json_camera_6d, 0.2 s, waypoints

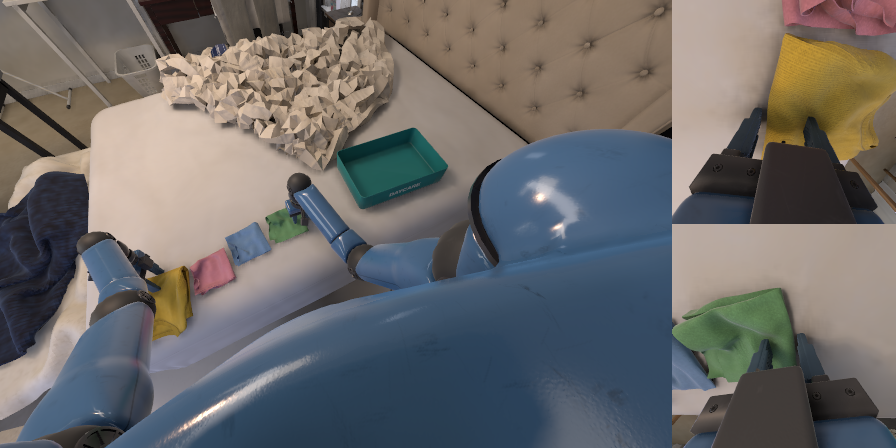R -145 -26 908, -13 44 89, 89 -33 30, 38. L -637 199 795, 12 63 77, 33 70 -63, 62. Base. Camera 809, 0 -48 -88
{"right": {"position": [-0.145, -0.026, 0.908], "rotation": [-0.427, -0.832, 0.353, 0.895, -0.334, 0.296], "gripper": 0.038}, "left": {"position": [-0.637, 0.199, 0.795], "rotation": [0.935, -0.333, 0.121, 0.331, 0.702, -0.630], "gripper": 0.062}, "base": [0.000, 0.000, 0.000]}

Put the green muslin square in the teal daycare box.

{"right": {"position": [-0.147, -0.023, 0.912], "rotation": [-0.427, -0.834, 0.349, 0.894, -0.331, 0.301], "gripper": 0.031}, "left": {"position": [-0.636, 0.203, 0.798], "rotation": [0.934, -0.336, 0.119, 0.331, 0.695, -0.638], "gripper": 0.050}, "base": [0.000, 0.000, 0.000]}
